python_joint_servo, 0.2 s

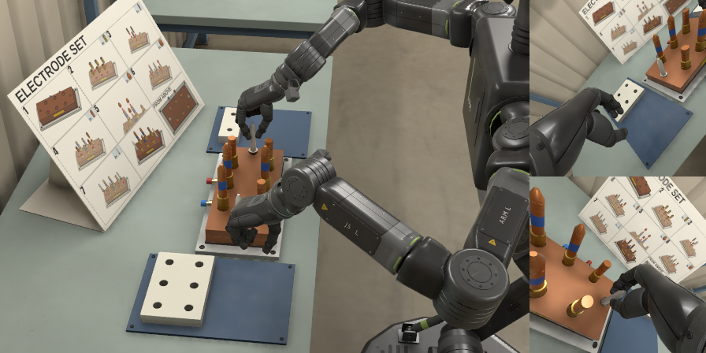R joints 82 38 -88 104 -135 73 -108, 537 -127 105, 4 0 -100, 100 -1 4, 4, tips 15 37 124, 24 58 125, 6 55 125, -10 43 56, -22 42 51. L joints 66 70 -56 108 76 -67 16, 482 323 178, 0 0 -100, -94 34 0, 26, tips 15 -26 125, 23 -67 125, 6 -68 125, -10 -40 66, -22 -39 59. Torso joints 328. Base. Camera 359 1396 1192, 8 -78 -62, -99 -10 0
right.servo_j([1.426, 0.669, -1.537, 1.817, -2.362, 1.279, -1.876])
right.gripper.move(0.004)
right.move_thumb(0.015, 0.037, 0.124)
right.move_index(0.024, 0.058, 0.125)
right.move_middle(0.006, 0.055, 0.125)
right.move_ring(-0.010, 0.043, 0.056)
right.move_little(-0.022, 0.042, 0.051)
left.servo_j([1.156, 1.225, -0.974, 1.891, 1.320, -1.167, 0.280])
left.gripper.move(0.026)
left.move_thumb(0.015, -0.026, 0.125)
left.move_index(0.023, -0.067, 0.125)
left.move_middle(0.006, -0.068, 0.125)
left.move_ring(-0.010, -0.040, 0.066)
left.move_little(-0.022, -0.039, 0.059)
torso.move(0.328)
base.move(0.000, 0.000, 0.000)

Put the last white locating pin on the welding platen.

right.servo_j([1.419, 0.666, -1.541, 1.814, -2.370, 1.275, -1.872])
right.gripper.move(0.000)
right.move_thumb(0.015, 0.038, 0.124)
right.move_index(0.024, 0.057, 0.125)
right.move_middle(0.006, 0.054, 0.125)
right.move_ring(-0.011, 0.042, 0.056)
right.move_little(-0.021, 0.041, 0.051)
left.move_thumb(0.015, -0.026, 0.124)
left.move_ring(-0.010, -0.040, 0.065)
left.move_little(-0.021, -0.039, 0.059)
